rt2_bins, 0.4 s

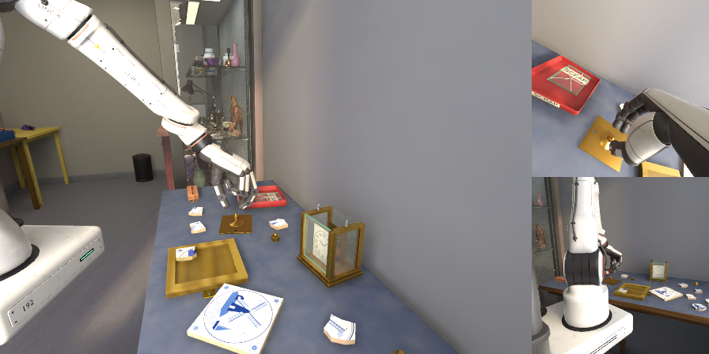R 499 343 73, 0 0 -100, 100 9 -1, 26, tips 21 43 177, 34 90 178, 9 90 178, -14 57 94, -30 56 84. Base. Camera 627 -439 398, -4 95 -30, 100 4 -1

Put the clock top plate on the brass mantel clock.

0 129 128 127 128 128 128 207 128 128 128 128 128 128 128 128 128 128 128 128 128 128 128 128 128 128
